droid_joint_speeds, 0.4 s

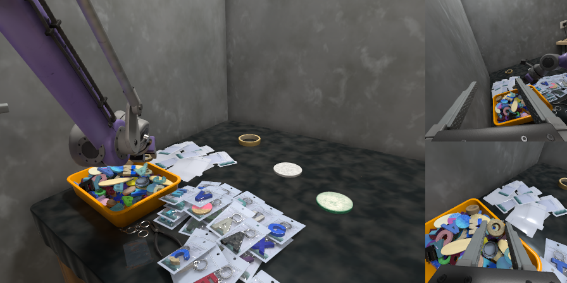R joints 12 22 140 24 32 159, 561 -256 112, 80 4 -60, -3 -99 -10, 37. L joints 3 -7 127 91 51 71, 428 12 323, 66 -75 -8, -75 -63 -21, 80. Torso joints 278. Camera -191 -403 451, 92 -6 -38, -8 -100 -4

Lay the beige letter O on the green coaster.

[0.08, -0.03, -0.01, 0.03, 0.02, -0.03, 0.60, 0.00, 0.00, 0.00, 0.00, 0.00, 0.00, 0.00, 0.000]
